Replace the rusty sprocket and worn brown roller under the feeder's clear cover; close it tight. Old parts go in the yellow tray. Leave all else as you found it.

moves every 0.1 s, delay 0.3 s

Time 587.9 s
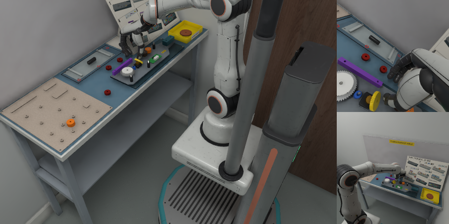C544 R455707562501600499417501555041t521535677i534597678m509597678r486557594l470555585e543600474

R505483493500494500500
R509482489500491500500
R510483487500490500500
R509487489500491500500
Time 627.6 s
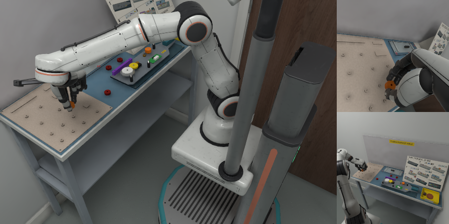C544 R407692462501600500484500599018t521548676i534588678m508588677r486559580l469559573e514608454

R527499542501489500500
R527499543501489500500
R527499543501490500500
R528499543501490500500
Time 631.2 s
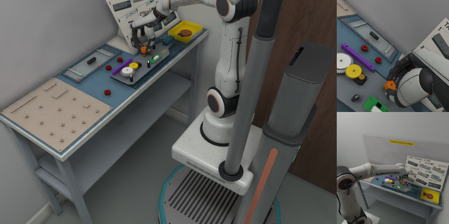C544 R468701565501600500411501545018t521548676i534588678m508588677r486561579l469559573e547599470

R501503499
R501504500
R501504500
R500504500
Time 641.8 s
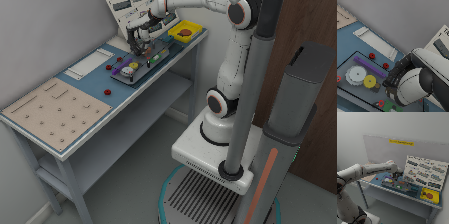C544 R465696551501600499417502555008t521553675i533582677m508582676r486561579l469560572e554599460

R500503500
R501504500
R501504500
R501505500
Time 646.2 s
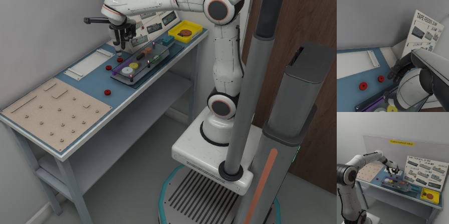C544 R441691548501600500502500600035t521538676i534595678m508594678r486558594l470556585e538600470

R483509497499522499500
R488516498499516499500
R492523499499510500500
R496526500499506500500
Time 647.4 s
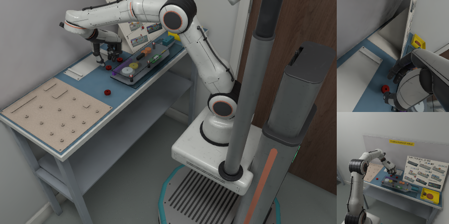C544 R427705546501600500556499583035t521538676i534595678m508594678r486558594l470556585e505614481

R501513499
R501513500
R501511500
R501509499
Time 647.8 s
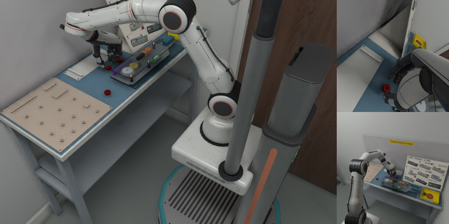C544 R427708546501600500556500583035t521538676i534595678m508594678r486558594l470556585e505614481

R501506499
R501502500
hold
hold
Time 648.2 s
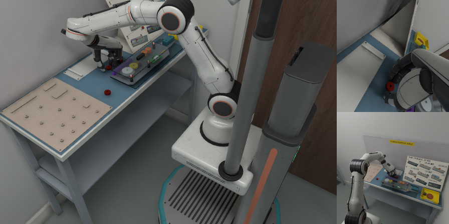C544 R427713546502600500556499583035t521538676i534595678m508594678r486558594l470556585e503615481

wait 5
Rt500505500i499495500m501495500
Rt500511500i499489500m501489500
Rt500504499i499498499m500498499r500500499
Rt501513497i499494499m499495498r500500497l500500498
Rt502522493i499490497m499490496r500500496l501500496
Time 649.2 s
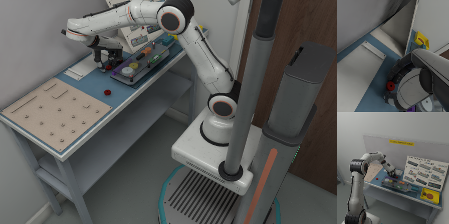C544 R427713546501600500556500583031t521540677i534593678m509592678r486558594l470556585e503615481

Rt503528491i498485496m499486495r500500496
R502495500t502519494i499489497m500490497r500500496l501501496
R501488500t501517495i499491497m500493497r500500496l501501496
R501478500r500500496
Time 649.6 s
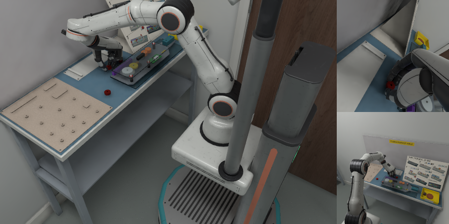C544 R427713546501600500556500583016t522549675i533587678m508586677r486557591l470556582e503615481

R501470500i498491497r499501496l500501497
R503465500r499501496l500501497
R504464500500498500500t501518494m500492497r499501496l500501497
R510470500500496500500t502520493i498490497m500491496r500501496l500501497
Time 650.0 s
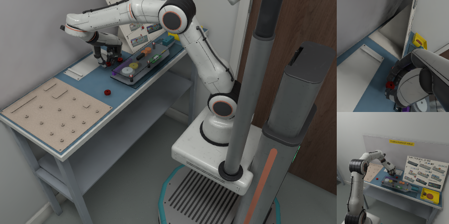C544 R427707546501600500556500583016t522549676i534587677m509586677r486557586l471557577e505614481

R516480499500493500500t502523492i498489496m500490496
R524489498500488500500t502524491i498488496m499489495r500502498l500501498
R532495498500484500500t502525491i498487496l500501499
R539498497500481500500r499502499
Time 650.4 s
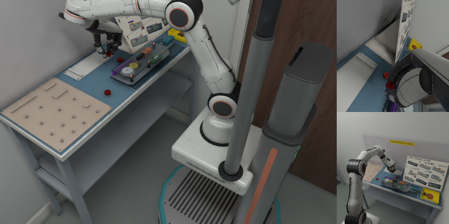C544 R430693546501600500552500585016t522549676i533587678m509586677r486558581l469558574e510611479

R545500496500479500500r499502499
R549499496501477500500
R550499496501477501500
R547499495500479501500
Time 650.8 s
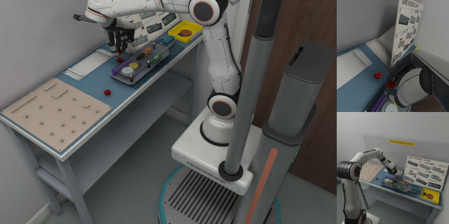C544 R444692545501600500528500596015t522550675i533587678m508585677r486560580l469559572e528603473

R541499496500481500500
R534500498500484499500
R525502499500488499500
R518506499500492500500
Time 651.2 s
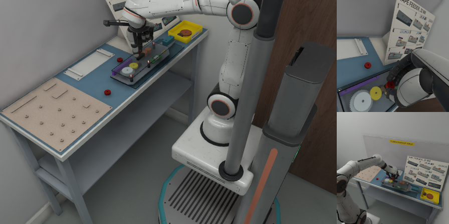C544 R465692544500600500494500600015t522550675i534587678m508585677r485561580l469559572e554599462

R510511499500496500500
R504512500
hold
hold
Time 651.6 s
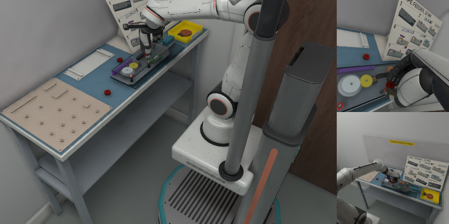C544 R475694543501600500478500597015t522550675i534587678m508585677r485561580l469559572e565601453

R500499500
hold
hold
Ri498486495
hold
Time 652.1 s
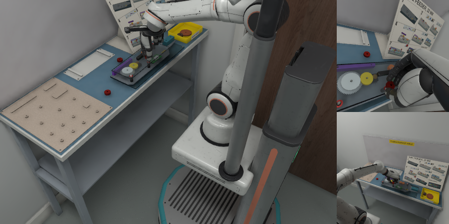C544 R475696543501600500477501597015t522550675i534587678m508585677r485561580l469559572e565601453

hold
R500502499
R500505498
R501506499
R501505500
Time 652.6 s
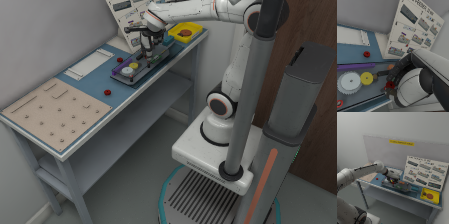C544 R475696543501600500477501597015t522550675i534587678m508585677r485561580l469559572e565601453

R501505500
R501504500500502500500
R500502500500510500500
R499501500500520500500
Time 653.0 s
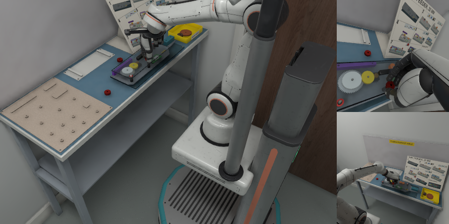C544 R475699543501600500477501597015t522550675i534587678m508585677r485561580l469559572e565601453

R499502500500528500500
R499501500500534499500
R498501500499540499500
R498501500499544499500
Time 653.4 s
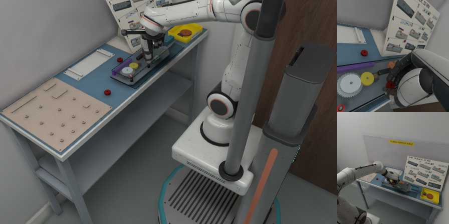C544 R475700543500600500492500600015t521549676i534586677m508585676r485561580l469559572e563600456

R498501501499547499500
R498501501499550499500
R498501501499550499500
R499501502498550500500
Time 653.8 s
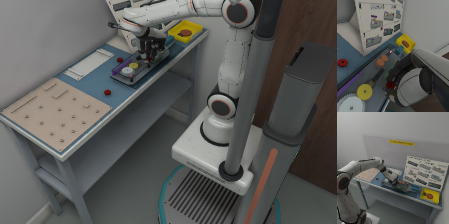C544 R474699543500600501548499588015t521549676i534586677m508585676r485561580l469559572e548599465

R499501502498549500500
R499501502499547500500
R499501501499542500500
R500501501499537501500
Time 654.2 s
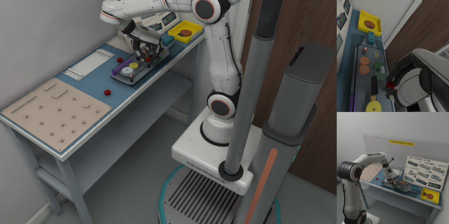C544 R474699543500600501595499531015t521549676i534586677m508586677r485561580l469559572e528603477

R500501501499531501500
R500501501499525501500
R500499501499515501500
R500498500
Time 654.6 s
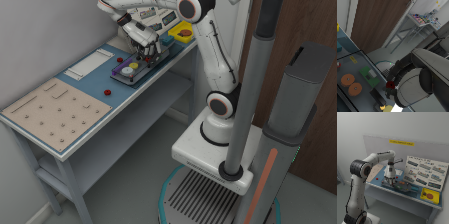C544 R473699544501600501595499468015t521550675i534586677m508586677r485561580l469559572e519609488

R500497500
R500496500t504524491i497486495m500489496
hold
hold
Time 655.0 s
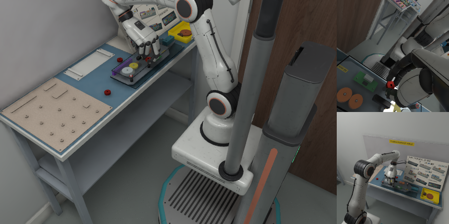C544 R473699544501600500585499447015t521550675i534586677m508586677r485561580l469559572e518611492

Rt502513496i498493498m500494498
R501497500t499500500i501500500m500500499
R502497499t500499500i500501500m500501500
Rt500499500i500501500m500501500
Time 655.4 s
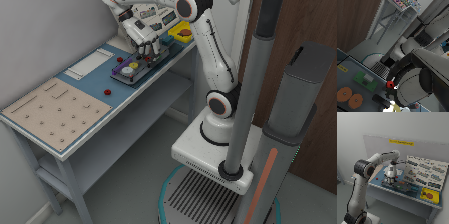C544 R473699544501600499585499447015t521550675i534587677m508586677r485561580l469559572e518611492

R504498498t500499500i500502500m500502500
R505500497t500498500i500503500m500503500
R506500496t500491500i500509500m500509500r500497504l501498504
R507500496t501490499i500507500r501496505l500498504
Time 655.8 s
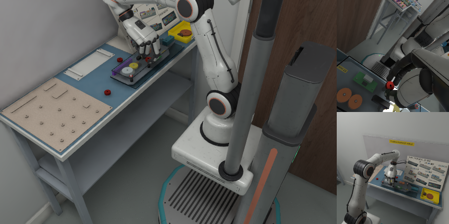C544 R474698544501600500585499447020t521547676i534588678m508587677r485561580l469559572e518610492

R511499498t501491499r500497509l501497508
R515499500t501494500r500499505l500499505
R519500500r500500504l501500505
R521500498500498500500t501502500m501501500r500500503l501500502
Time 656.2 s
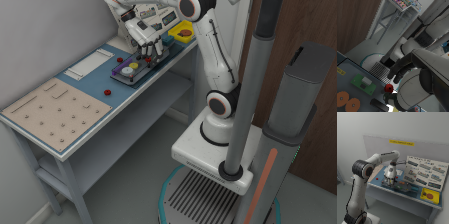C544 R476699542500600500585500447039t521535676i534596678m508596677r486558584l469557576e520609490

R526500497500489500500t501508500l501500502
R527499495499479499500t499511499r500500503l500500502
R515499486500474499500t497511499r500500503l500500502
R499499481500475499500t499504500r500500503
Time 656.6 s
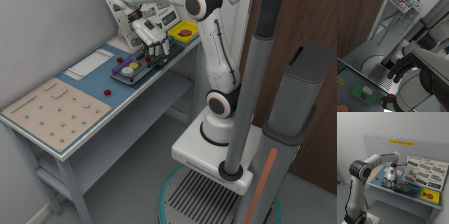C544 R484699543500600500586500450050t524525677i534596678m509597677r486557590l470556582e525607488

R484499488500484499500l501499501
R475499501500494499500l501499501
R476500509t500499500
R482501513
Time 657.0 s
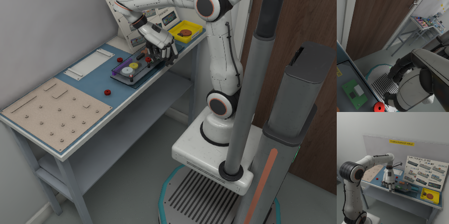C544 R488699537500600499599500483039t521537676i534597678m509598677r486557593l469556584e532602479

R491500518t505490502
R500500521t510491502
R512500517t512498501
R521500511501498501500t510505500
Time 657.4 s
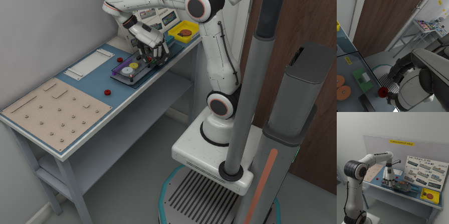C544 R479699540501600499599499485038t513538675i534597678m509597677r486557594l470555585e525605482

R527499509501489501500t505509499
R528499507500479500500t501510499
R519499495500474500500t498506499
R507499482501476500500t496502500
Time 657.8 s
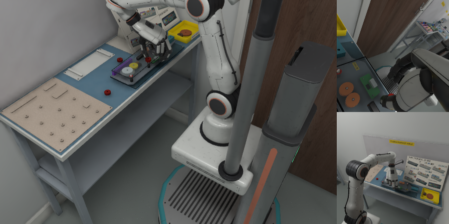C544 R483699547500600499599500489047t526529678i534597678m509597677r486557594l470555585e525605484

R491499483501485499500t495500500
R478499491
R474500499
R477500504500500500500
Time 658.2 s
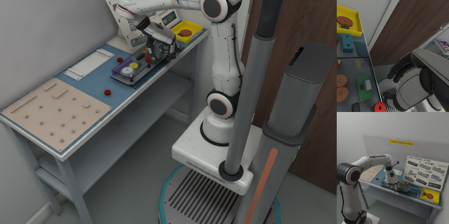C544 R489699543500600499597500523039t524537677i534597678m509598677r486557594l470555585e536601475

R484500512t506490502
R492500519t510491502
R505500520t513498501
R515500518500499501500t510504500
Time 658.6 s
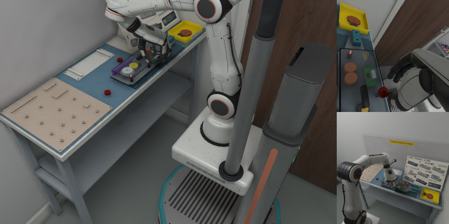C544 R480699542502600499597499526038t513538676i534597678m509597677r486557594l470555585e531602476

R521499518500489501500t506508499
R523499517501479501500t501509499
R520499502501475500500t497505499
R515499487501476500500t495502500
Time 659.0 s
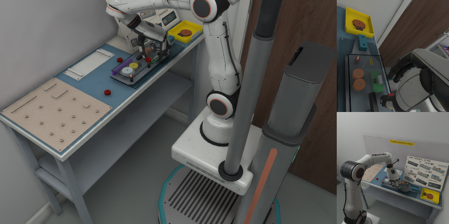C544 R482699550501600499596499529047t527529677i534597678m509597677r486557594l470555585e529603479

R498499481501485500500t495501500
R483499483t497500500
R477500488500499500500
R477500493t501494501
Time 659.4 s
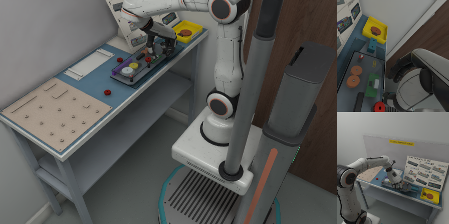C544 R488699549501600499580500560040t523536677i534597678m509598677r486557594l470555585e542600470

R475501495t505489503
R474502496t510489503
R484502498t509495501
Rt502500500
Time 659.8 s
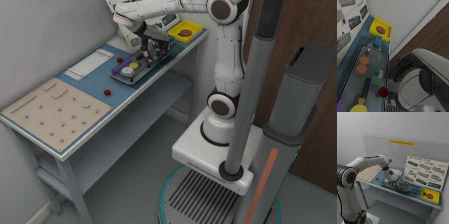C544 R480699544501600500578499562037t513539675i534597678m509598677r486557594l470555585e540600470

Rt499503499
Rt498504499
R501499500500500500500
Rt499501500
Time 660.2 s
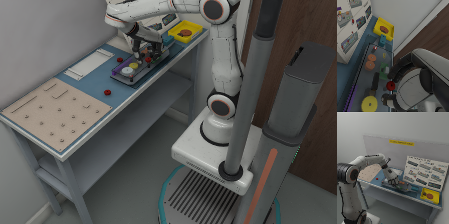C544 R474700543501600500579499562043t524533677i534597678m509598677r486557594l470555585e535601472

R504499505
R509498514
R513498520
R513499520
R516500520t500506499
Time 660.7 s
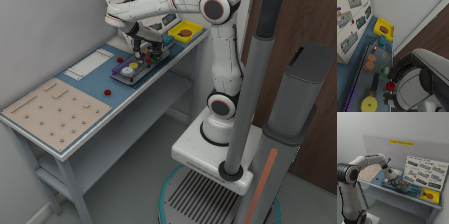C544 R474699544501600500579499562040t522536676i534597678m509598677r486557594l470555585e536601472

R521500520t498511498
R526499508t496511498
R526499487t498504499
R514499474t500500501
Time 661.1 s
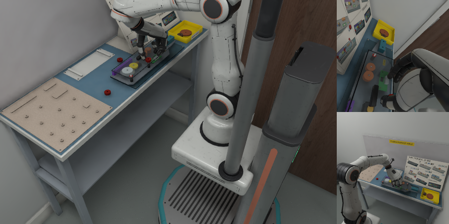C544 R479699553501600499579500562048t525528678i534597678m509598677r486557594l470555585e536601473

R493499476t500498501
R479500484
R477500491t500499500
R479500498t503492501
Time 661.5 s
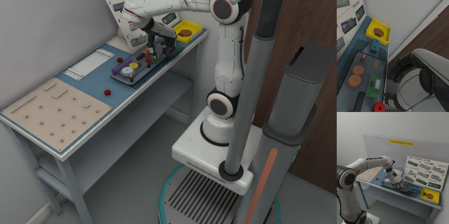C544 R488699550500600500579500562038t521538676i534597678m509598677r486557594l470555585e544600469

R481500509t508489502
R489500517t513491502
R501501521t515500501
R513500522t510507500
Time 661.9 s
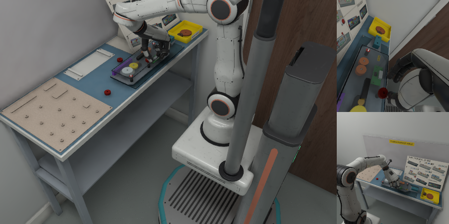C544 R481699545501600500579499562035t512540675i534597678m509598677r486557594l470555585e540600470

R520500521t504511499
R524499508t500510499
R525499487t496504499
R514499475t494501500
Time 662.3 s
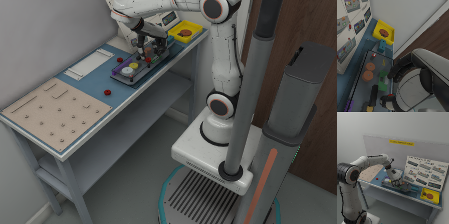C544 R479699553501600499579499562048t527528678i534597678m509598677r486557594l470555585e536601473

R493499476
R479500484
R476501491t499499500
R479501499t502492501
